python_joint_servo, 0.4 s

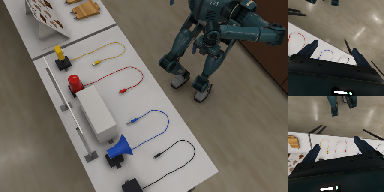R joints 155 33 -111 98 144 -102 60, 322 -139 429, 0 0 -100, 0 100 0, 110. L joints 137 44 -113 97 -57 98 -132, 425 221 328, 0 0 -100, 0 100 0, 110. Torso joints 324. Base. Camera 1285 567 1557, -36 -31 -88, -66 75 1
right.servo_j([2.713, 0.583, -1.946, 1.716, 2.520, -1.772, 1.047])
right.gripper.move(0.110)
left.servo_j([2.386, 0.769, -1.974, 1.693, -0.991, 1.703, -2.298])
left.gripper.move(0.110)
torso.move(0.324)
base.move(0.000, 0.000, 0.000)

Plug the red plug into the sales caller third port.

right.servo_j([2.710, 0.582, -1.947, 1.713, 2.519, -1.773, 1.045])
left.servo_j([2.384, 0.768, -1.974, 1.689, -0.991, 1.703, -2.300])
base.move(0.068, 0.042, -0.056)
